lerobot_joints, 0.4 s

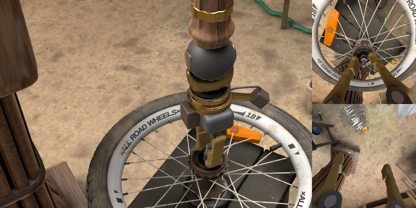R joints 141 0 0 102 0 -38 0, 475 -239 823, 0 0 -100, 0 -100 0, 100. L joints 120 21 -13 120 -39 3 -83, 325 375 635, 0 0 -100, 99 -15 0, 26. Torso joints 253. Camera 826 40 1318, -66 32 -69, 48 87 -6
{"right_j1.pos": 140.8, "right_j2.pos": 0.0, "right_j3.pos": 0.0, "right_j4.pos": 101.7, "right_j5.pos": 0.0, "right_j6.pos": -38.2, "right_j7.pos": 0.0, "right_grip.pos": 100, "left_j1.pos": 120.4, "left_j2.pos": 20.6, "left_j3.pos": -13.2, "left_j4.pos": 119.5, "left_j5.pos": -39.3, "left_j6.pos": 2.6, "left_j7.pos": -83.4, "left_grip.pos": 26, "t1.pos": 252.9}

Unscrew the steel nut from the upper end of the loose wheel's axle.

{"right_j1.pos": 140.8, "right_j2.pos": 0.0, "right_j3.pos": 0.0, "right_j4.pos": 101.7, "right_j5.pos": 0.0, "right_j6.pos": -38.2, "right_j7.pos": 0.0, "right_grip.pos": 100, "left_j1.pos": 120.4, "left_j2.pos": 20.1, "left_j3.pos": -13.5, "left_j4.pos": 119.6, "left_j5.pos": -46.0, "left_j6.pos": 2.8, "left_j7.pos": -89.7, "left_grip.pos": 26, "t1.pos": 252.9}
